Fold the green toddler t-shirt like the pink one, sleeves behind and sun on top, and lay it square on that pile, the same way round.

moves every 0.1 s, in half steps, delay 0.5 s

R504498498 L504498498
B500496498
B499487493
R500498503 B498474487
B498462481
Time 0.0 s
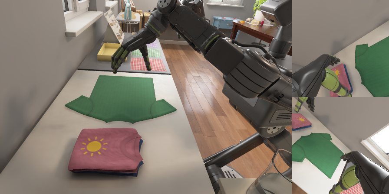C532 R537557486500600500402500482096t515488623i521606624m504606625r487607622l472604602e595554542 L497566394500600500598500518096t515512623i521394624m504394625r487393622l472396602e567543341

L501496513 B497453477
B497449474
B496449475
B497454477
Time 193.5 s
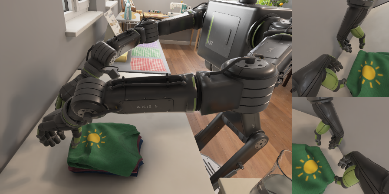C532 R454599365493600496422492438032t515523625i521570625m504570625r487570621l473572609e510546452 L457600337493600504590508456031t515476624i521430625m504430625r487430622l473427609e555541324

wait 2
R508496499499500502500 L507492497500498500500
R516496495495498504500 L513484489500496500500
R523498492493496507500 L517478480500494500500e509484487
R527498490493494507500 L519476477500494500500
R532498486493494510500 L520472475500494500500
R536498484492494511500 L523468472500494500500
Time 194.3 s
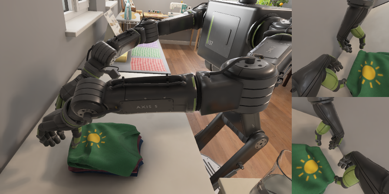C532 R454599365493600495422492438032t515523625i521570625m504570625r487570621l473572609e510546452 L457600337493600504590508457031t515476624i521430625m504430625r487430622l473427609e556540323

R537498483490492510500 L525468466500492500500
R538498481489492509500 L525466466500492500500
R538498481489492512500 L525466466500492500500
R537500483489494512500 L526466467500492500500
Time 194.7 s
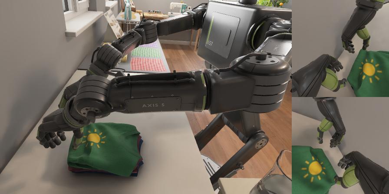C532 R459599362489599490425485436032t515523625i521570625m504570625r487570621l473572609e509548456 L460596332493600503591508460031t515476624i521430625m504430625r487430622l473427609e560537319

R536498484490494510500e504512501 L526466467500492500500
R536498484490492510500e506512499 L525468469498492499500
R532498483489494509500e507514497 L520472472498492499500
R527500487490494507500e507518497 L518476476499494502500
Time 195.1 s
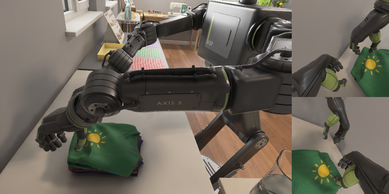C532 R466599357482597482430475433032t515523625i521570625m504570625r487570621l473572609e509552458 L465589325493600503594508465031t515476624i521430625m504430625r487430622l473427609e566534315

R524500490494496505500 L516480482500496500500
R519496494495496504500 L512480487500496500500
R512496497 L509488494
R504498501499500502500
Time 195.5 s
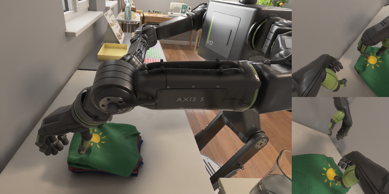C532 R474599353475593474436464432032t515523625i521570625m504570625r487570621l473572609e510555459 L470583317493600502595507471031t515476624i521430625m504430625r487430622l473427609e571530311

hold
L500498503
hold
L502496504
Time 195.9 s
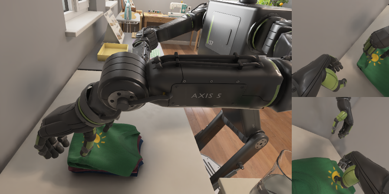C532 R478599350473591469439459432032t515523625i521570625m504570625r487570621l473572609e510557459 L473579313492600502596508475031t515476624i521430625m504430625r487430622l473427609e574529310

hold
R500496503
hold
R500498503
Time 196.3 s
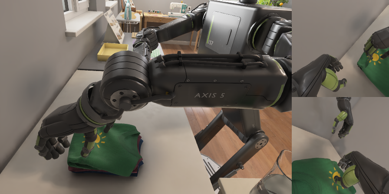C532 R478599350472591469439458432032t515523625i521570625m504570625r487570621l473572609e510557459 L473579312493600502596508475031t515476624i521430625m504430625r487430622l473427609e574529310

hold
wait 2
Rt504502500i500504501m500501501
Rt527514498i501523500m500514504r500505501l500501500
Rt547534486i503545492m499539502r499523502l497510499
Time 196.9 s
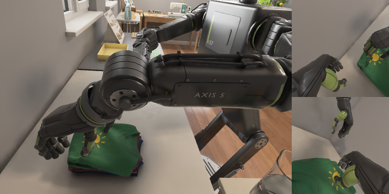C532 R478599350472591469439458432032t515523625i521570625m504570625r487570621l473572609e510557459 L473579312493600502596508475031t515476624i521430625m504430625r487430622l473427609e574529310

Rt546552469i505561475m500567486r497546496l492525495
Rt520559457i504543477m500562476r496556484l489541482
Rt494548463i502522484m501538477r497547476l492537478
Ri501509492l496522484
Rt489511493i501506494m500506494r499511489l499509492
Rt493503499r499504495l499503497
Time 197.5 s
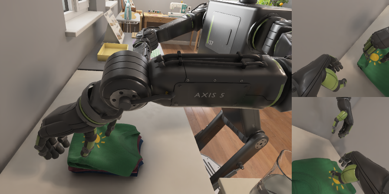C532 R478599350472591469439458432042t555545618i523606622m504599629r487586624l471579609e510557459 L473579313493600502596508475031t515476624i521430625m504430625r487430622l473427609e574529310

R500504503i500502497m500502498
R502516501499498502500t499501500i500502497r500501499
R504528498498496503500
R502534497
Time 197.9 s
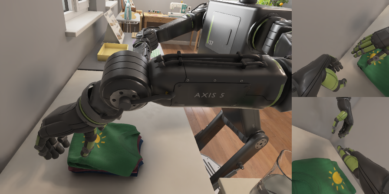C532 R478599350472591469439458432030t560602575i526642599m504651604r483642601l461621587e510557459 L473579313493600502596508475031t515476624i521430625m504430625r487430622l473427609e574529310

R502538497496498502500
R502538497495496504500
R504540495
R504538495498498503500
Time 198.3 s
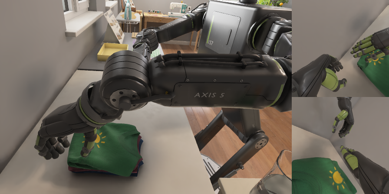C532 R478602350472591468440458432029t556603575i526641600m504653602r482645597l460623585e512560459 L473579313493600502596508475031t515476624i521430625m504430625r487430622l473427609e574529310

R502534497498498503500e517518487
R501532498496498502500e515516489
R503522500496498502500
hold
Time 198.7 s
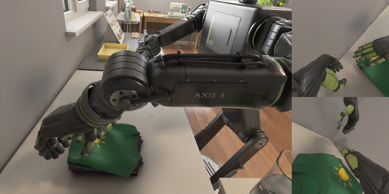C532 R478610348471589465443455432028t556604575i526641600m504653602r482645597l460623585e515566457 L473579312493600502596508475031t515476624i521430625m504430625r487430622l473427609e574529310

hold
R500498503
hold
hold
